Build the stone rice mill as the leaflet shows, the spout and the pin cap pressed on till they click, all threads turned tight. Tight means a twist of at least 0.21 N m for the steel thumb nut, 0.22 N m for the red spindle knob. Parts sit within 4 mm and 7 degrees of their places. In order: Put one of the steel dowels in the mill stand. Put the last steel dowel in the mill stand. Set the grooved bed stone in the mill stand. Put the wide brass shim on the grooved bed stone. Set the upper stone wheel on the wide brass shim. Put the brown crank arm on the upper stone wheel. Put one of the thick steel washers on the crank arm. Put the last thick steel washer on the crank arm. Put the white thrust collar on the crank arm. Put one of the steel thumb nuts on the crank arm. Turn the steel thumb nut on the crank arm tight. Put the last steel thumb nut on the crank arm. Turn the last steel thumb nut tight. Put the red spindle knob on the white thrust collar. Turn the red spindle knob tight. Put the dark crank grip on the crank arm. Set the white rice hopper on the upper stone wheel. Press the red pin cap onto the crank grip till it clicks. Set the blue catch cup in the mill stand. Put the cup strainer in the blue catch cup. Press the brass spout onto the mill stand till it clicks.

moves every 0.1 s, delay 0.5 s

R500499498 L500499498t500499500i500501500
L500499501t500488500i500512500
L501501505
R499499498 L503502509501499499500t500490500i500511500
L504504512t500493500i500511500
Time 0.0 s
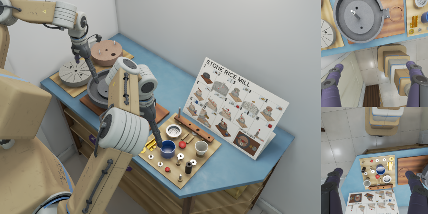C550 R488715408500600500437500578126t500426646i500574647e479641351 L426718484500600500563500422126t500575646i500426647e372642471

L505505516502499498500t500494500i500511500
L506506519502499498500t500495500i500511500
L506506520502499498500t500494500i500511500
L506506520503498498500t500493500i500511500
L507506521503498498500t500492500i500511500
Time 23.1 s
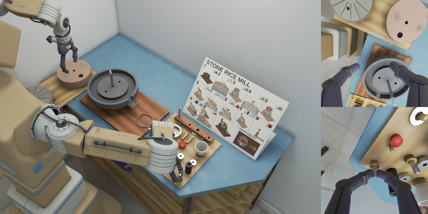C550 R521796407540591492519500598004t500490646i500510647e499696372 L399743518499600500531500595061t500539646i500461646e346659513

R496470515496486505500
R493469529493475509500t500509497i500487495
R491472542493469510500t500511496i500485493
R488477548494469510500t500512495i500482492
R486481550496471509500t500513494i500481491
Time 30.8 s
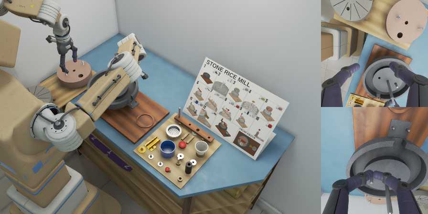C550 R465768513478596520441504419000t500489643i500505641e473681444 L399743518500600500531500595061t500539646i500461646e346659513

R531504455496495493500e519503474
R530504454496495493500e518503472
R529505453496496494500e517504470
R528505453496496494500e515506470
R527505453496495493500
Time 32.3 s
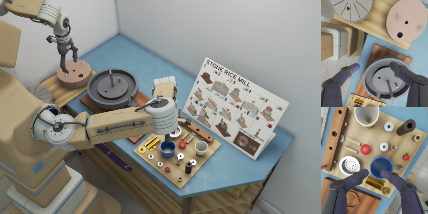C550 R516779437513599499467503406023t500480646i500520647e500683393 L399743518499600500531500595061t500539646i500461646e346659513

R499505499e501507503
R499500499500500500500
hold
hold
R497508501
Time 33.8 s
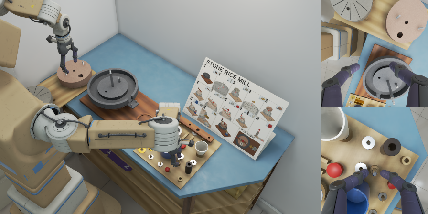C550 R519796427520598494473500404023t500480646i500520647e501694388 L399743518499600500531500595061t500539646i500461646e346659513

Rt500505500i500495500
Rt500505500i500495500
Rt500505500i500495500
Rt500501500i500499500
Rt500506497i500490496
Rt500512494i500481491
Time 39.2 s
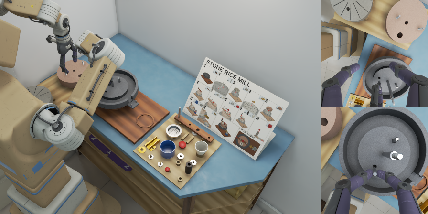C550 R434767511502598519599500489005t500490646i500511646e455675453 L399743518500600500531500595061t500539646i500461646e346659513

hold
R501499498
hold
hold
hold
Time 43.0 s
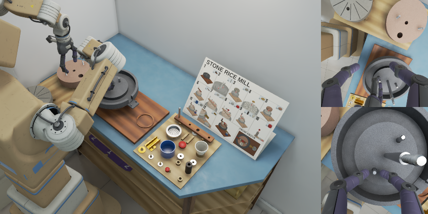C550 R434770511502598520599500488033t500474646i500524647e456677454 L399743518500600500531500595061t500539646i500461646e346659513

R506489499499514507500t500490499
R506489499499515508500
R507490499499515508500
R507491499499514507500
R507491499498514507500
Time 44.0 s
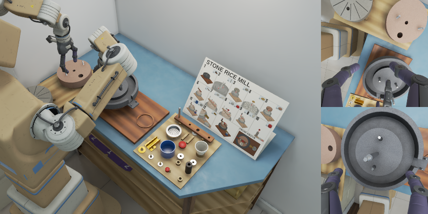C550 R440759511487597520580522444126t500426646i500574647e467675447 L399743518500600500531500595061t500539646i500461646e346659513

R507493498497513507500
R507493499497514507500
R507494498496514508500
R507494498496514508500
R507495497496514508500
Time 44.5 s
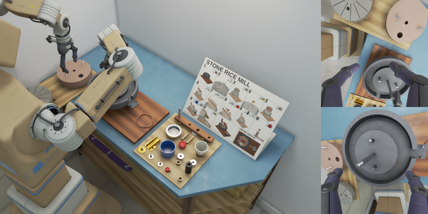C550 R444755511479596520558529424126t500426646i500574647e471676444 L399743518500600500531500595061t500539646i500461646e346659513

R507495497496513507500
R507494497495513507500
R507495497495513507500
R507496497495514507500
R507496496495514507500
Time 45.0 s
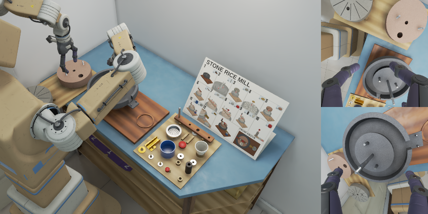C550 R448752511471593521532530410126t500426646i500574647e475678442 L399743518500600500531500595061t500539646i500461646e346659513

R507496496495514508500
R507496496494513508500
R507497496494512507500
R507498495494513507500
R507498495494513507500
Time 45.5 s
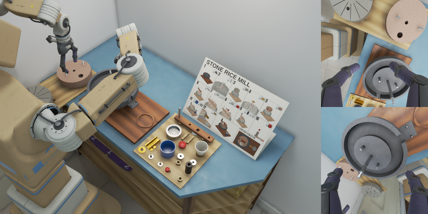C550 R453750510463591520502523403126t500426646i500574647e477680440 L399743518500600500531500595061t500539646i500461646e346659513

R508498494493512507500e498500503
R508498494494511507500e499499501
R507498495495510506500
R505499495496507504500
R503499495497505503500
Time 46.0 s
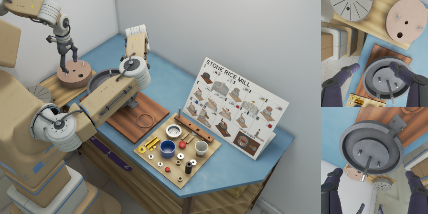C550 R457749508455587520477510403126t500426646i500574647e479682439 L399743518500600500531500595061t500539646i500461646e346659513

R501499496498503501500
hold
hold
R497499498500500500500
hold
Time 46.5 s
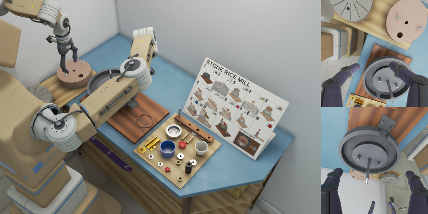C550 R461749506451585520463500407126t500426646i500574647e479682439 L399743518499600500531500595061t500539646i500461646e346659513

R498499498 B499499504
B496497514
B492494529
B489491544
B486488557
B483486566
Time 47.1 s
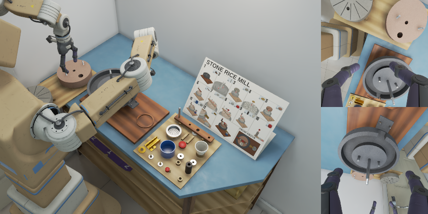C550 R461749507451585519463500407126t500426646i500574647e479682439 L398743518499600500530500595061t500539646i500461646e346659512

B481484571
B481483574
B481484574
B483486567
B484487560
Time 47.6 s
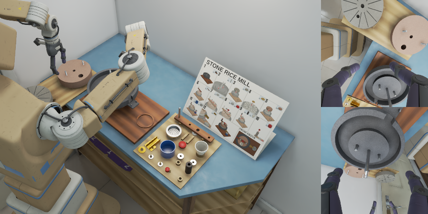C550 R444749514448585510481500402126t500426646i500574647e476682450 L381743514500600500511500599061t500539646i500461646e332659500

B488490548
B491493534
B496496517
B498498510
B497497515
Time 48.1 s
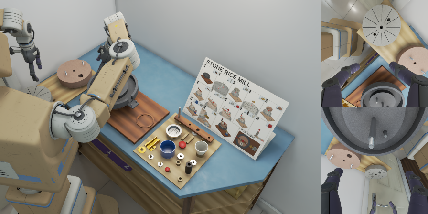C550 R423749519447585498504500400126t500426646i500574647e467682465 L361743504500600500489500599061t500539646i500461646e315659477

B494493529
B491490544
B489487556
B487485566
B486483573
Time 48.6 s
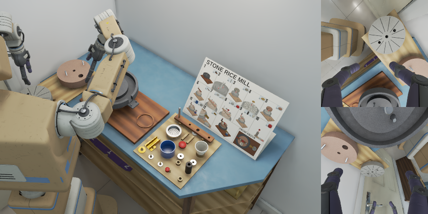C550 R414750520447585493513500401126t500426646i500574647e463682469 L354743500500600500479500598061t500539646i500461646e311659469

B486483575
B486483572
B487485567
B489486559
B491489548
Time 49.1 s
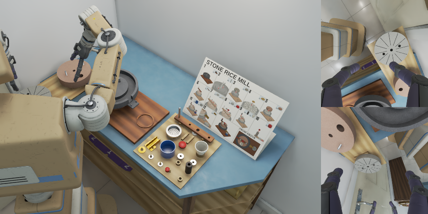C550 R395749520450585482533500406126t500426646i500574647e453682481 L341743488500600500460500592061t500539646i500461646e304659449

B493492535
B496496519
hold
hold
hold
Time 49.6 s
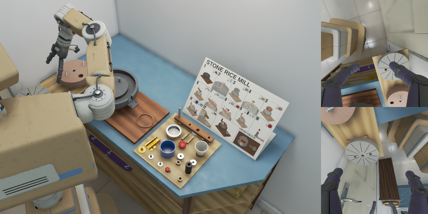C550 R374749515455585471554500416126t500426646i500574647e439682491 L328743472500600500440500580061t500539646i500461646e302659425

hold
hold
R500500497 L500500498
R500505497e496506499 L500506498e500512503
R500512497e497513500 L500513498e498522504
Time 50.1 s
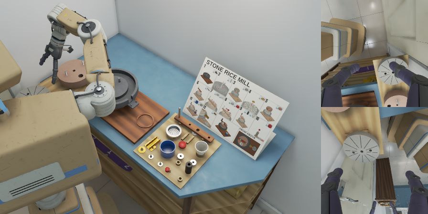C550 R371749515456585470556500417126t500426646i500574647e437682492 L327743469500600500437500578061t500539646i500461646e302659422

R501519498e498520500 L499519498e498529505
R500524498e498524501 L499524499e498532505
R500527497e498526501 L500527499e498533505
R501526497e498526501 L501526498e498532505
R501521497e497523501 L500522498e499528504
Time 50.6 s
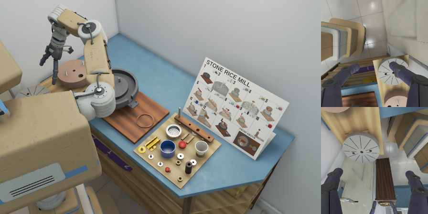C550 R371752514456585470556500417126t500426646i500574647e437685492 L327746469500600500438500578061t500539646i500461646e301663423

R500518497e497520501 L500518497e499525503
R500518497e497520501 L500518498e500524503
R501519498e497521501 L500519498e500525503
R500519498e497521501 L500519498e500525503
R500520498e497522501 L499520498e499525503
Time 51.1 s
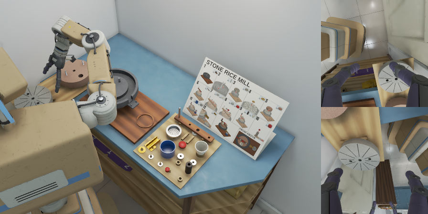C550 R371767514456585470556500417126t500426646i500574647e439697493 L327760469500600500438500578061t500539646i500461646e299679424

R500518497e497521501 L499519498e500523503
R500516497e498519501 L500517498e501521502
R500515497e498519501 L500515498e501520502
R501511498e497517501 L500511498e501516501
R501505498 L500505499
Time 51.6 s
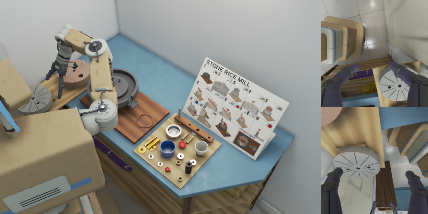C550 R371778515456585470556500417126t500426646i500574647e439708494 L327771469500600500438500578061t500539646i500461646e298691425

hold
L500499498
hold
hold
R498499499 L500500503501499499500t500504500i500496500
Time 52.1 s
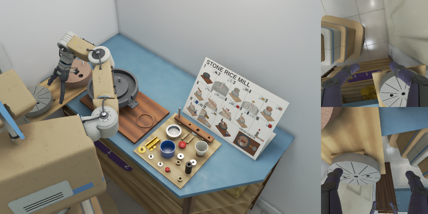C550 R371784514456585470556500417126t500426646i500574647e440716495 L327777469500600500438500578061t500539646i500461646e298699426

R496498501 L500501508503499498500t500516500i500485500e500502500
R494498502 L500501511505498496500t500526500i500473500e496499497
R493498502 L500501512506497495500t500527500i500470500e494497496
R492498503 L500501512507497495500t500517500e492499496
R491498503 L500501513507497494500t500510499e489503496
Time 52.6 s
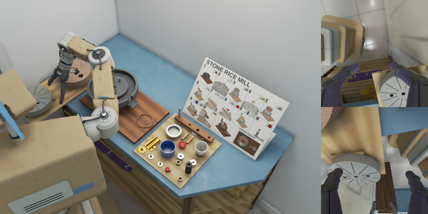C550 R371784515456585470556500417126t500426646i500574647e440716495 L327777470500600500437500578063t500540646i500461646e298699426

R490499504 L500502514508496493500i500497500
R490498505 L501502514507496493500t500502500
R489498505 L501502514507496494500
R490497505 L501501515507495494500
R491497504 L501502516507495493500
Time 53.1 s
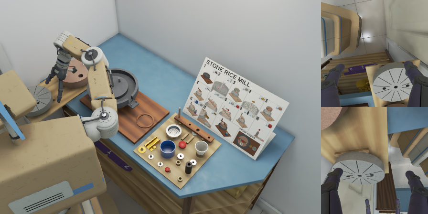C550 R367783517456585470557500417126t500426646i500574647e432716493 L327778477508599511433498575126t500573646i500427646e294699424

R492497503 L501501516507496493500
R492498503500501500500 L501501516507496493500
R493498503 L501502516507496493500
R494498502 L500502514506496493500
R495498502 L501501513506497494500
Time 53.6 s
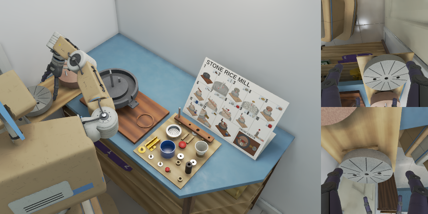C550 R361783521456585470557500418126t500426646i500574647e419716488 L328780487519595525427497568126t500575646i500426647e288704423

R497499500 L501501510506497494500
R499500499 L501502507505498495500
R500502498 L501503504504498496500
R501503498 L501503502503499497500
R502503497 L501504500
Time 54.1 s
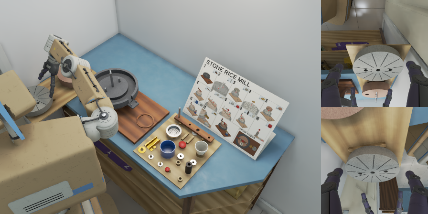C550 R357782524457585470556499417126t500426646i500574647e414720486 L328781495528589535422499563126t500575646i500426647e284710422

R502501497 L501505499
R502500497
hold
hold
hold
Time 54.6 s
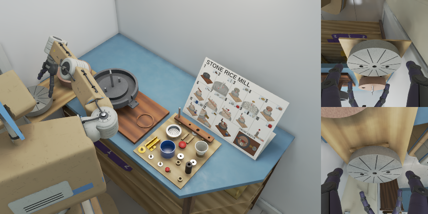C550 R356784524456585470556499417126t500426646i500574647e413721486 L329783498532585542421500561126t500575646i500426647e280714421

hold
R502498496 L500499499
R502498495
R502499495
R502499496
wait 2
R502509497 L502508499
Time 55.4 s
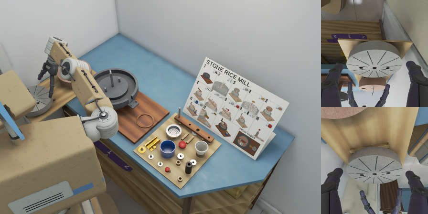C550 R356784524456585470556499417126t500426646i500574647e413721486 L329784498532585542421500561126t500575646i500426647e280715421

R502519497 L504518500
R502522497e497519499 L504522501
R502520497e496519498 L503520500
R501517496 L501516499
R501513496 L501513498
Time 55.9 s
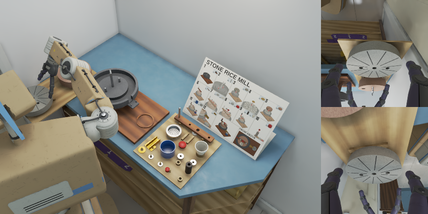C550 R356784524456585470556500417126t500426646i500574647e414722486 L329784498532585542421500561126t500575646i500426647e280716421

R498507494 L503507502
R495503493 L505503505
R494500491 L506500507
R494498491 L508499506
R494497490 L508498506
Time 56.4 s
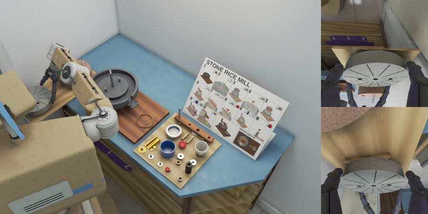C550 R356796524456585470556499417126t500426646i500574647e412729486 L330796499532585541421500561126t500575646i500426647e281722422

R493498490 L508497506i500503501
R495497491t500504502i500496502 L507496505t500495502
R497496492t500506503i500493503 L506494503i500507503
R498494492t500508504i500491504 L505492502t500492503i500509504
R498493493500499501500t500510504i500489504 L505491502t500490503i500510504
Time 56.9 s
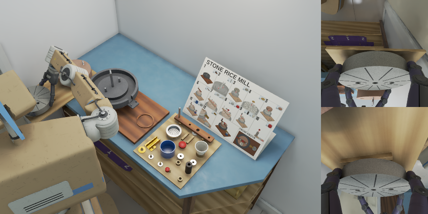C550 R353797521456585470555500417126t500422645i500578645e411729485 L332797502532585541421500561126t500578645i500422645e285723425

R498493493t500511504i500488505 Lt500489504i500512505
R499494493t500512505i500484506 L505493501502500499500t500486505i500517506
Rt500520507i500470509 Lt500477508i500534509
Rt500532508i500453509 Lt500465509i500551509
Rt500539509i500442508 Lt500461509i500558508
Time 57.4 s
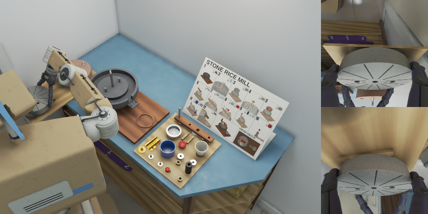C550 R352796521456585471555499417126t500420644i500581644e410728484 L333796503532586541421500561126t500580643i500419644e287722426

hold
R497495492i500443507 L506494503
R495495491t500539508 L507494504t500461508
R494495490 L508494505
R493496489 L509494506
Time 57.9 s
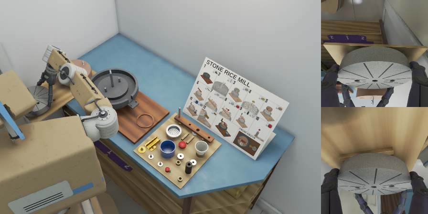C550 R352796521457585471555500417126t500421644i500579645e410728484 L333796503532585541421500561126t500579644i500421645e286722426

hold
hold
R493492489 L509489505
R493488489 L509485505
R494483489 L510480506
R496479488 L511475504
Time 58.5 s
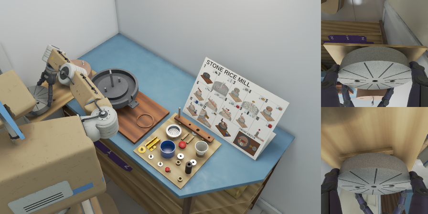C550 R352796521457585471555499417126t500421644i500578645e410728484 L333796503532586541421500561126t500579644i500421644e287722426

R497471487e497487498 L513467503
R499464486499500502500e499482497 L514459503502501499500e511478501
R500457485499501502500e501476498 L515452503e512473500
R501453484499502501500e503473497 L515448502503502498500
R502451482499503501500e509470499 L515446501503504498500
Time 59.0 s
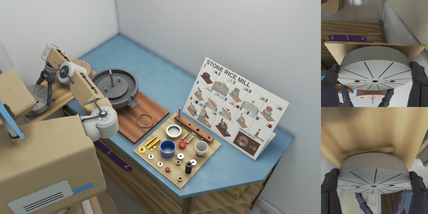C550 R352791521457586471555500417126t500421644i500578645e411724485 L333792503531586540421500561126t500579644i500421644e287720426

R502452481499505502500e520469501 L514447501502506498500
R502451480499507502500e530469506 L514447501502508498500
R502451478499509502500e536471505 L513448500502510498500
R500452476500511502500e537476504 L511449500502512498500
R499456476500513502500e533480501 L510453500502514498500
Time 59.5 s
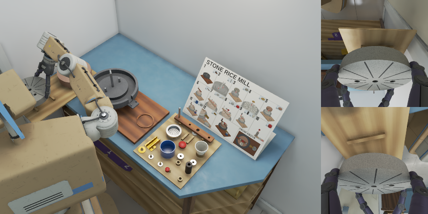C550 R355772519456586473552500415126t500421644i500578645e414711485 L335773502533586539423500564126t500579644i500421644e288707424

R496462477500514502500e525485499 L508460500502514498500
R493469478500513503500e518488498 L507467500502514498500
R492475480501512503500e514489497 L507474500502513498500
R491480482501510503500e509492497 L507479500501511498500
R490485484501508502500e504495497 L508485499501509498500
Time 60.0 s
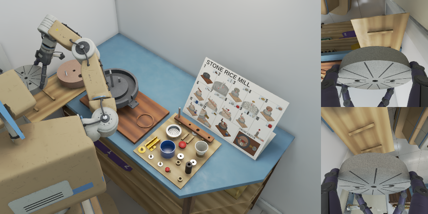C550 R360750513452586482534499406126t500420644i500578645e435696488 L337751500540586532438500578126t500579644i500421644e295694422

R490488486501507502500e499498499 L508488499501508498500
R489490487502505502500e497499499 L508490499501506499500
R489492489502503502500 L509491498501504499500
hold
hold
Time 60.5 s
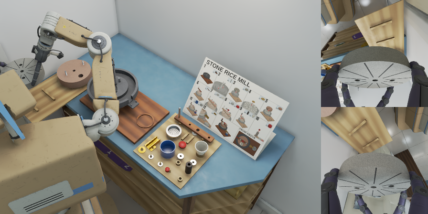C550 R360741507449586492512498401126t500420644i500578645e444692487 L335741500547586523456500590126t500579644i500421644e306690423

R490493493 L510495498500500498500
hold
hold
L511495497
B501502493
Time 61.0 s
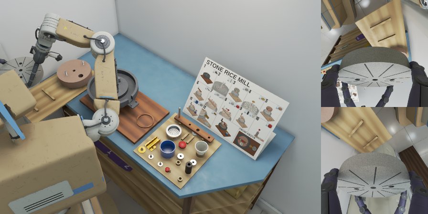C550 R360740505449586496505499400126t500420644i500578645e446692487 L334740500548586520462499593126t500579644i500421644e308690424

B504505479
B507509464
B509512451
B511514440
R489493494502499502500 B513516432
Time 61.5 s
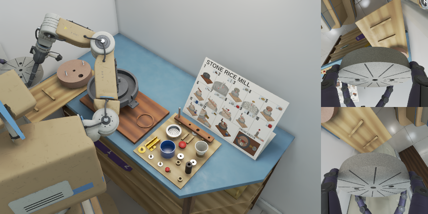C550 R361740506449586496505498400126t500420643i500577645e446691486 L335740500548586520463499593126t500579644i500421644e308690425

B514517426
B514517424
B514517426
B513516433
B511514440
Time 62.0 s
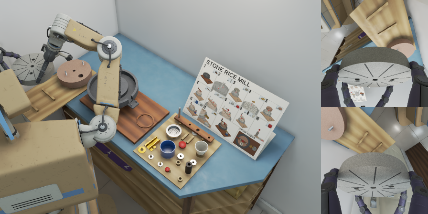C550 R375740511449586506486498401126t500420644i500578645e456692477 L349740511551586510480500598126t500579644i500421645e309690441

B509511451
B507509463
B504505478
B502502490
B503502488
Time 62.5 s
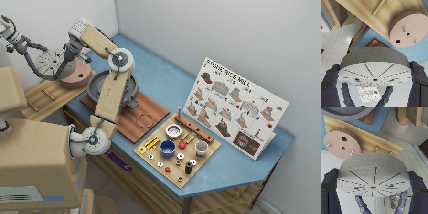C550 R397740514452586519461498408126t500420644i500578645e466692460 L372740521552586497506500600126t500579644i500421645e315690463

B507505476
B512507461
B516509448
B518511438
B521513429
